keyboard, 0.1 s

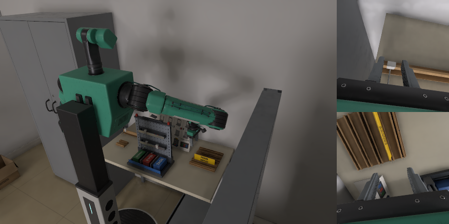R 151 963 1310, 4 100 3, -59 5 -81, 59. L -443 1072 1727, 34 70 63, 88 0 -48, 36. Base. Camera 1149, -2 48 88, 100 4 0

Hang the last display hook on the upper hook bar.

L> d1 f4 w2 x7
